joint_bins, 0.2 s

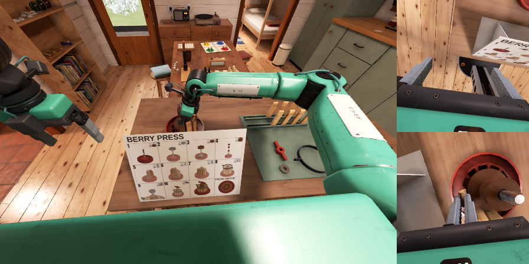R joints 88 23 -92 102 -92 68 -4, 553 40 167, 6 34 -94, 99 -13 1, 7. L joints 110 72 -80 137 -64 104 -110, 349 299 336, 0 -1 -100, 1 -100 1, 110. Torso joints 633. Base. Camera 130 -4 617, 61 -5 -79, -8 -100 0

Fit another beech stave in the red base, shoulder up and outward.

126 128 126 128 125 126 128 0 128 128 128 128 128 128 128 255 128 128 128 128
